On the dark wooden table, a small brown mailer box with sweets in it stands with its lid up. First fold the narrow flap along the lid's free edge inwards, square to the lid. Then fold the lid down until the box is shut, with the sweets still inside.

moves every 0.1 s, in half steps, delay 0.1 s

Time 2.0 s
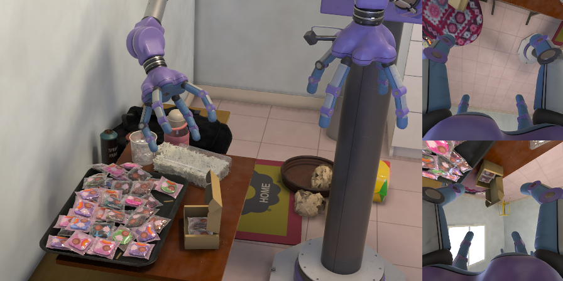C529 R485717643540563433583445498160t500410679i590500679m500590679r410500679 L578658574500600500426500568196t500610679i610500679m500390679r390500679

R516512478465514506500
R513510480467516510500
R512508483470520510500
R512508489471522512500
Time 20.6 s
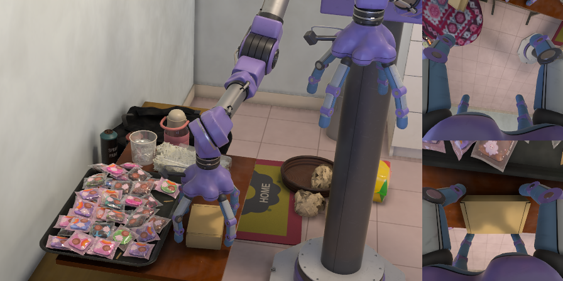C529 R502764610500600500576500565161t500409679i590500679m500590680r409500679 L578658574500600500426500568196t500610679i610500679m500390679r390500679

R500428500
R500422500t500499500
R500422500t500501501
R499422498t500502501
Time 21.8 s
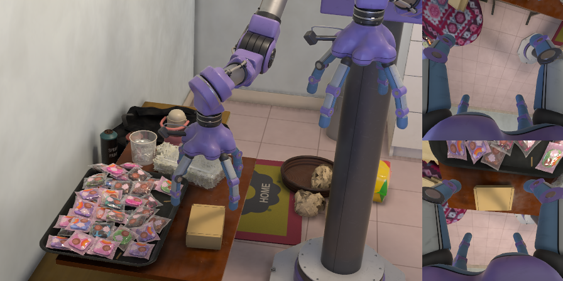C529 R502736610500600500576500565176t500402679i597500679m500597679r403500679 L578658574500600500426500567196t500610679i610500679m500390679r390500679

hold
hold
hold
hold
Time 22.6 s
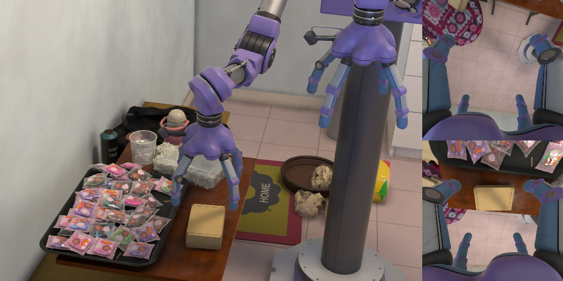C529 R502736610500600500576500565176t500402679i597500679m500597679r403500679 L578658574500600500426500568196t500610679i610500679m500390679r390500679

done
